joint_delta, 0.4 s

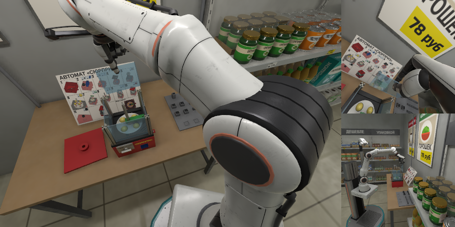R joints -55 12 77 -44 68 17, 492 498 384, 8 -2 -100, 90 43 6, 0, tips 21 56 176, 23 74 178, 9 63 89, -15 60 80, -31 59 72. Torso joints 428. Base. Camera 16 173 722, 63 12 -77, 19 -98 0

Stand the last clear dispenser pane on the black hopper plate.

R481503498489509516500t502515495i503485494m500499501r500500500l501500500 B500500500
